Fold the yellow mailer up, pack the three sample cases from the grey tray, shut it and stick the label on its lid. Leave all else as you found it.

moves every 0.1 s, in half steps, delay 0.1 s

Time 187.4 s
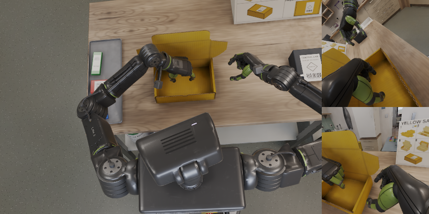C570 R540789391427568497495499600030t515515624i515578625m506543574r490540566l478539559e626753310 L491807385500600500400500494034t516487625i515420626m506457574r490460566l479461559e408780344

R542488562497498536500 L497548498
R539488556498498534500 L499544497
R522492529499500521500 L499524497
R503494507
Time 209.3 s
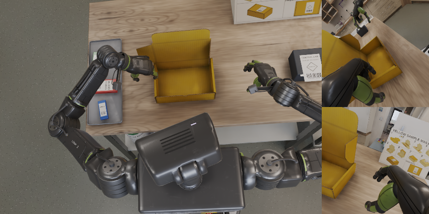C570 R553793378465593512500487599063t515508624i524585625m506586626r490541565l479539560e629746299 L449798384500600503400500490036t515488625i515418625m506456574r490460566l478461559e383773327

L399498494502496501500e455476450
L406502474502494501500
L415510452503494502500
L419514436504494500500
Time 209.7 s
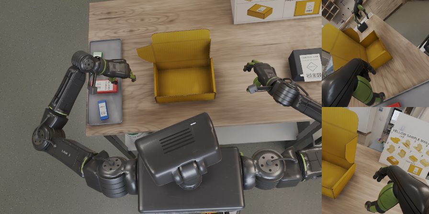C570 R553793378465593512500487599063t515508624i524585625m506586626r490541565l479539560e629746299 L428799379499600506401500486036t515488625i515418625m506456574r490460566l478461559e372768312

L422514431504494500500
L422516431504492500500
L428518434504492500500
L447530452
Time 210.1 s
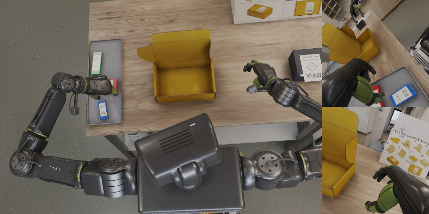C570 R553792378465593512500487599063t515508624i524585625m506586626r490541565l479539560e629746299 L411803365498600510402500481036t515488625i515418625m506456574r490460566l478461559e363754289

L468538472502498501500
L487528487
hold
hold
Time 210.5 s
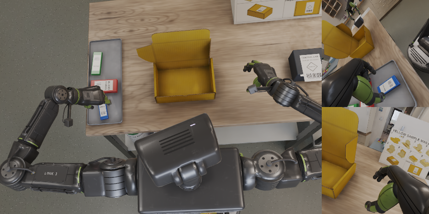C570 R553792378465593512500487599063t515508624i524585625m506586626r490541565l479539560e629746299 L407809361498599510402500480036t515488625i515418625m506456574r490460566l478461559e362749284

L501498498
hold
hold
R501498498
R502498497
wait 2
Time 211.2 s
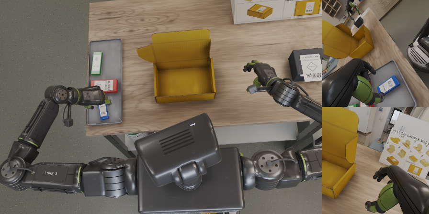C570 R553792378465593512500487599063t515508624i524585625m506586626r490541565l479539560e629746299 L407809361498599510402500480036t515488625i515418625m506456574r490460566l478461559e362749285

hold
L498516499
L497536501
L497540501500498500500
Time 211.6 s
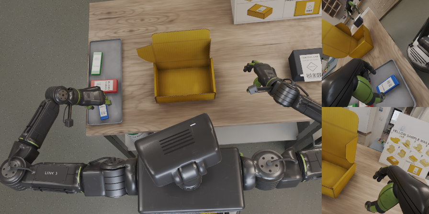C570 R553792378465593512500487599063t515508624i524585625m506586626r490541565l479539560e629746299 L407813361498599510402500480036t515488625i515418625m506456574r490460566l478461559e362751285

L497534501
L498528499
L501524498
L501520498
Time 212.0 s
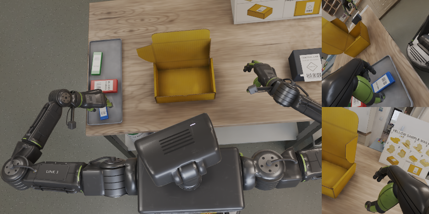C570 R553792378465593512500487599063t515508624i524585625m506586626r490541565l479539560e629746299 L407820362498599510402500479036t515488625i515418625m506456574r490460566l478461559e362753286

L501516498
L501508498
L501502498
hold
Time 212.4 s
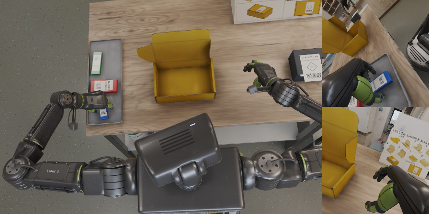C570 R553792378465593512500487599063t515508624i524585625m506586626r490541565l479539560e629746299 L407823362498599510402500479036t515488625i515418625m506456574r490460566l478461559e362755286

hold
Lt500494500i500505500
hold
Li500505500
Lt500496500i500505500
Lt500496500i500505500
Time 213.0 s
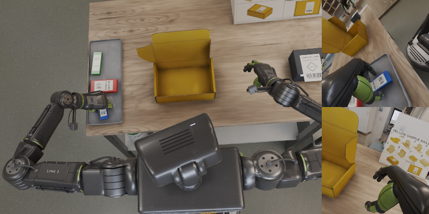C570 R553792378465593512500487599063t515508624i524585625m506586626r490541565l479539560e629746299 L407823362498599510402500479028t515483625i515424625m506456574r490460566l478461559e362755286

Lt500496500i500504500
Lt500496500i500504500
Lt500495500i500504500
Lt500495500i500504500
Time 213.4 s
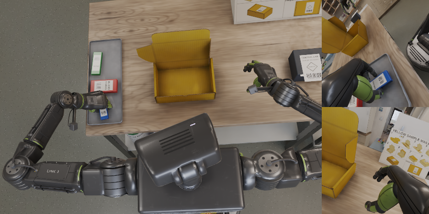C570 R553792378465593512500487599063t515508624i524585625m506586626r490541565l479539560e629746299 L407823362498599510402500479020t515478625i515429625m506456574r490460566l478461559e362755286

Lt500498500i500505500
Lt500493498i501507498r500500499
Lt501485496i502513496m500500497r500500497l501500497
Lt502479494i503519495
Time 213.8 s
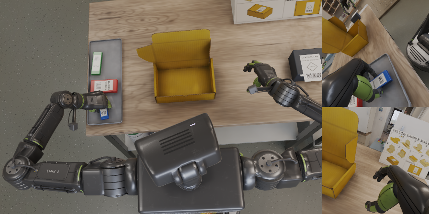C570 R553792378465593512500487599063t515508624i524585625m506586626r490541565l479539560e629746299 L407822362498599510402500479017t515476624i515431625m507456573r490460565l479461559e362755286

Li502518495m500500497r500500497
Li502519495m500500497r500500497l501499498
Lm500500497l501499498
Lm500500497r500500497l500500498
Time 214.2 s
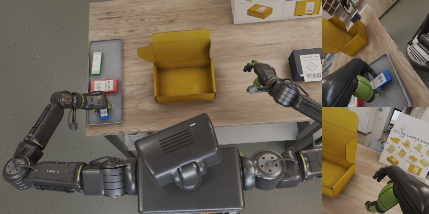C570 R553792378465593512500487599063t515508624i524585625m506586626r490541565l479539560e629746299 L407823362498599510402500479016t516475624i515431625m507456569r490460561l479460555e362755286

L500496500m500500497l500500498
L500484500m500500497r500499497l500500498
L501466498
L501434498m500500497r500499498l500499498
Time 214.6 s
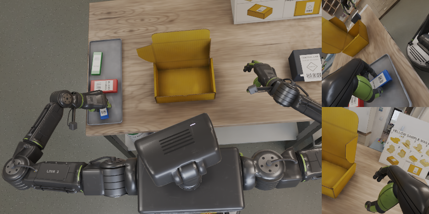C570 R553792378465593512500487599063t515508624i524585625m506586626r490541565l479539560e629746299 L407819362498599510402500479016t516475624i515431625m507456565r490459558l479460553e362753286

L507412504
L535428528500506500500
R503498499 L563458554500510500500i503519494m500499499r499499499l500499499e518576571
L577470566500510500500e531580597
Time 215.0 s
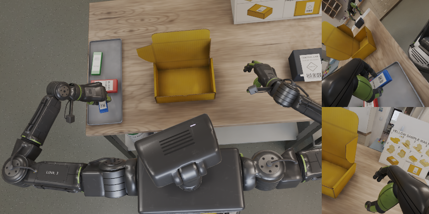C570 R553792377465593512500487599063t515508624i524585625m506586626r490541565l479539560e629746299 L414805367498599511401500483016t516475624i515431625m507456563r490459557l478459551e364758292

L580472569500512500500e539564602
L580472566500512500500
L580470561500510500500
L587480542500508500500
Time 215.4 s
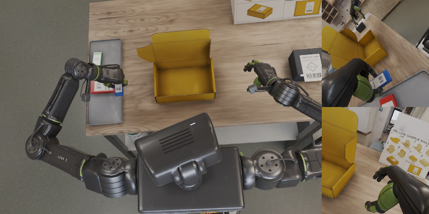C570 R553792378465593512500487599063t515508624i524585625m506586626r490541565l479539560e629746299 L431799382499600510400500491016t516475624i516432625m507455563r490458556l478458551e374770315

L596490522501504498500
L601496511502502497500
L603498507502502497500
L603500507502502497500
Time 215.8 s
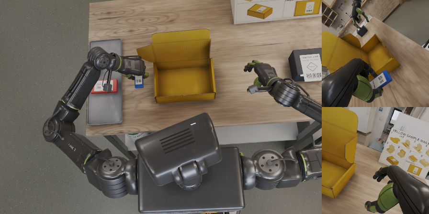C570 R553792378465593512500487599063t515508624i524585625m506586626r490541565l479539560e629746299 L453798386501600510400501494016t516475624i516432625m507455563r490458556l478458551e384774328

L604500506
L604500506502500497500
L604498506503502495500e560506547
L601498506
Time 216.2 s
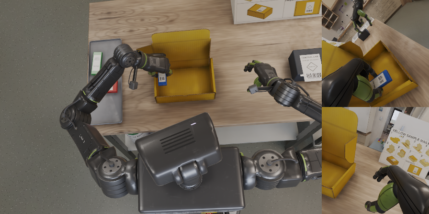C570 R553792378465593512500487599063t515508624i524585625m506586626r490541565l479539560e629746299 L476798388503599511400504495016t516475624i516432625m507455563r490458556l478458551e397777339

L604498506500500496500
L604500506500500496500
L597504504502502497500
L577520504
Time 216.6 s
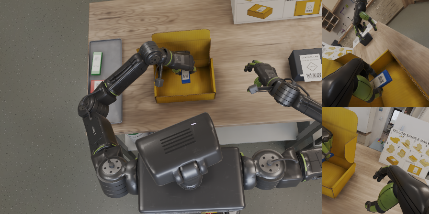C570 R554792378465593512500487599063t515508624i524585625m506586626r490541565l479539560e629746299 L499799390505599510400506496016t516475624i516432625m507455563r490458556l478458551e413778348

L553542501
L528556500501500498500
L510558499
L502558497
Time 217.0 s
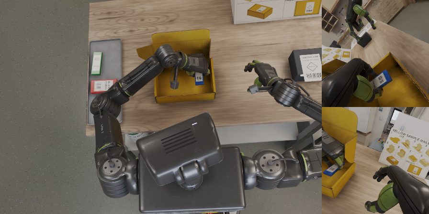C570 R553792378465593512500487599063t515508624i524585625m506586626r490541565l479539560e629746299 L507810390506599510400506496016t516475624i516432625m507455563r490458556l478458551e420783347

L499552497
L498540496
L498530496
L498520499
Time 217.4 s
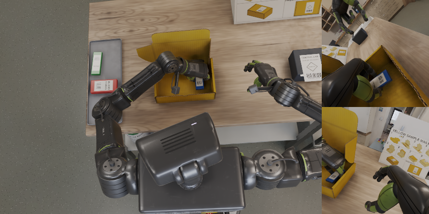C570 R553792378465593512500487599063t515508624i524585625m506586626r490541565l479539560e629746299 L507820390506599511400507496016t516475624i516432625m507455563r490458556l478458551e420787344

L498516499
hold
hold
hold
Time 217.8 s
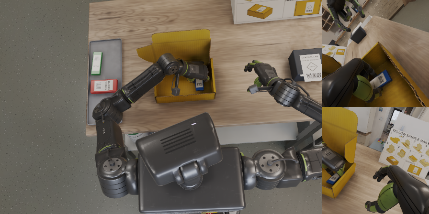C570 R553792378465593512500487599063t515508624i524585625m506586626r490541565l479539560e629746299 L507822390506599511400507496016t516475624i516432625m507455563r490458556l478458551e420788344

hold
hold
L497498498
hold
L497498498
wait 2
Lt501485496i501514496r500499500
Lt500495499i500505499
L497498498t500501500i500499500r500501500
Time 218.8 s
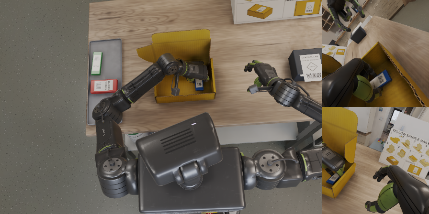C570 R553792378465593512500487599063t515508624i524585625m506586626r490541565l479539560e629746299 L507822390506599511400507496017t516475624i515431625m507455563r490458556l478458551e420788344

Lt500503500i501497500r500501500
Lt500504500i501496500
hold
Lt500503500i500499500
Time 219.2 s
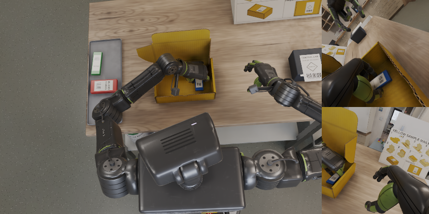C570 R553792378465593512500487599063t515508624i524585625m506586626r490541565l479539560e629746299 L507822390506599511400507496023t515479624i516426625m507455563r490459556l478458551e420788344

hold
Li500501500
Lt501502500
L497496498
L497490498
L494478499t500501500m500501502r500500502l500501501
L489462498t499500500i499499500m500501506r500501504l500502504
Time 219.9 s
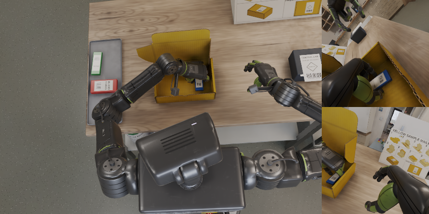C570 R553792378465593512500487599063t515508624i524585625m506586626r490541565l479539560e629746299 L507821390506599511400507496025t516481624i516427625m507455563r490459556l478458551e419787344

L483448497m500502507l501503504
L474432496m500501507r500501506l501501505
L467418497i500499500m500500505
L460416497m500499504r500500504l500500503
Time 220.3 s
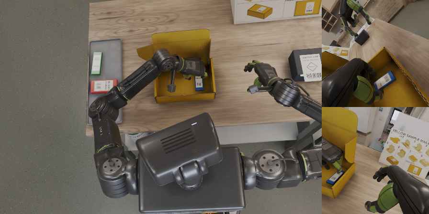C570 R553792378465593512500487599063t515508624i524585625m506586626r490541565l479539560e629746299 L502809390506599511400507496024t515481624i515427625m507457571r490460562l479461556e415782346

L458424496e472460509
L473452495r500500502l500500502
hold
L498498499
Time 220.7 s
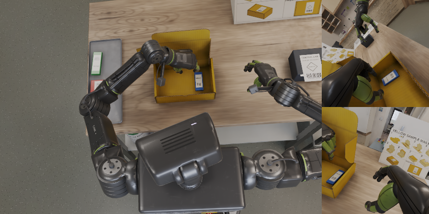C570 R553792378465593512500487599063t515508624i524585625m506586626r490541565l479539560e629746299 L496796390506599511400507496025t515481624i515426625m507456574r490460566l478461559e411776347

hold
L492498498500498500500t500506500i500493500
L455500494500488500500t500518500i500482500
L415500491498476499500t500518500i500483500
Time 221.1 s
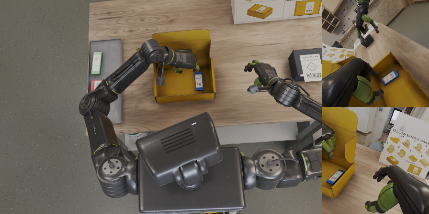C570 R554793378465593512500487599063t515508624i524585625m506586626r490541565l479539560e629746299 L494796390506599511400506495030t515484624i515421625m507456574r490460566l478461559e408777345

L395500489498470499500t500512500i500489500
L395502489500470500500
L399502489499472502500
L399500489499472502500
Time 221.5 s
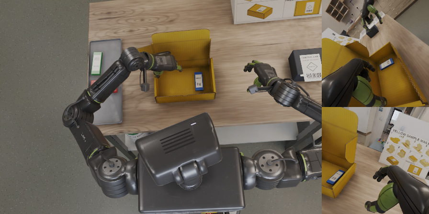C570 R553792378465593512499487599063t515508624i524585625m506586626r490541565l479539560e629746299 L472797388503599512404507473053t515500624i515406625m507456574r490460566l478461559e390777333

L399500489499472502500
L399502489497472501500
L397502490497472501500
L398500491499470502500
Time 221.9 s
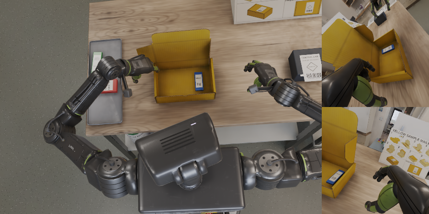C570 R553792378465593512500487599063t515508624i524585625m506586626r490541565l479539560e629746299 L450797386500599510412505453054t515500624i515406625m507456574r490460566l478461559e377773318

L412500492499470502500
L424502495499468502500
L443504499499466502500
L459504503499464502500
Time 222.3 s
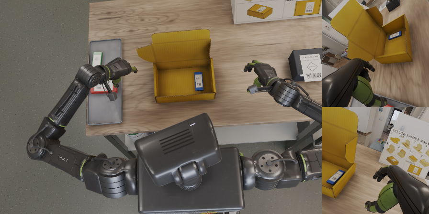C570 R553792378465593512500487599063t515508624i524585625m506586626r490541565l479539560e629746299 L431798385497600509426504433054t515500624i515406625m507456574r490460566l478461559e369768306

L466506503499466502500
L466506503499466502500
L466506503499464502500
L466504503499464502500
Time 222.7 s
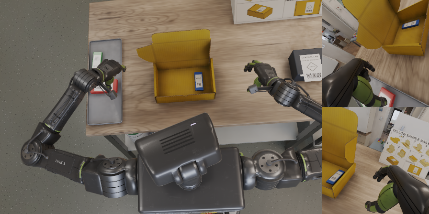C570 R553792378465593512500487599063t515508624i524585625m506586626r490541565l479539560e629746299 L423800386494600507447502416054t515500624i515406625m507456574r490460566l478461559e368766303

L464504502501464503500
L464504502501464503500
L466504503499464502500
L465504505499464502500
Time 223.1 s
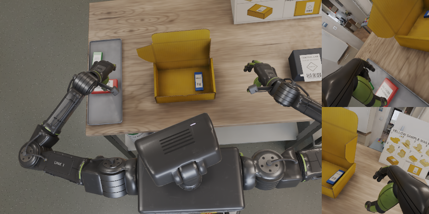C570 R553792378465593512500487599063t515508624i524585625m506586626r490541565l479539560e629746299 L415801387491600504472502404054t515500624i515406625m507456574r490460566l478461559e367766301

L465506505499464502500
L466508503499468502500
L475522499499476502500e500500500
L487534499499486502500
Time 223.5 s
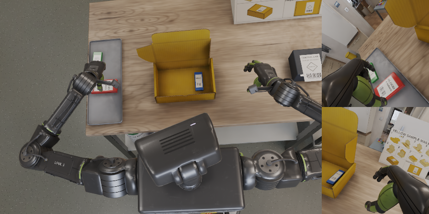C570 R553792378465593512500487599063t515508624i524585625m506586626r490541565l479539560e629746299 L408803388490599501497500400054t515500624i515406625m507456574r490460566l478461559e367766301

L494524499
L499508497500498500500
hold
L501498498
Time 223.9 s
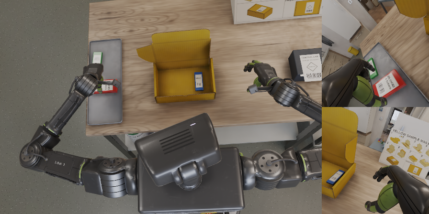C570 R553792378465593512500487599063t515508624i524585625m506586626r490541565l479539560e629746299 L406808388490599499502500400054t515500624i515406625m507456574r490460566l478461559e368767301

hold
hold
hold
L503498499
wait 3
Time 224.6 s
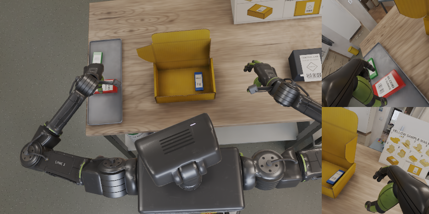C570 R553792378465593512500487599063t515508624i524585625m506586626r490541565l479539560e629746299 L407808388490599499502500400054t515500624i515406625m507456574r490460566l478461559e368767301

L498516496
L496536495
L496540495
L498536496502498501500
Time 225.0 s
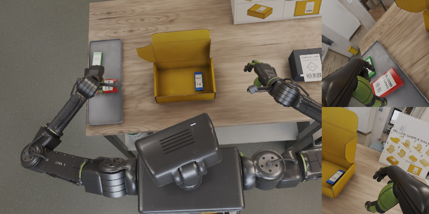C570 R553792378465593512500487599063t515508624i524585625m506586626r490541565l479539560e629746299 L406814388490599499502500400054t515500624i515406625m507456574r490460566l478461559e368769300

L499528497
L501522498500500500500
L501520498
L499518497
